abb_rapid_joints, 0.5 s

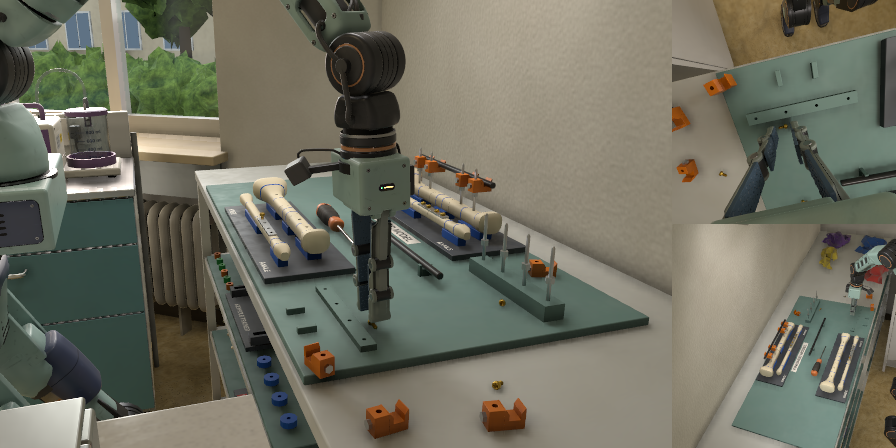R joints 13 43 -28 101 31 42 122, 464 -281 50, 5 0 -100, -1 100 0, 24. Torso joints 348. Base. Camera 190 -914 357, 32 90 -29, 94 -34 0
MoveAbsJ [13.2,43.3,-27.7,100.6,31.3,41.7,121.5], vmax, fine, tool0;
g_MoveTo 24.0;
Set_torso [348.2];
Set_base [0.0,0.0,0.0];

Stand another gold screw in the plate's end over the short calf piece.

MoveAbsJ [12.4,45.8,-28.4,98.1,29.6,43.6,122.5], vmax, fine, tool0;
Set_base [-0.1,0.1,0.0];
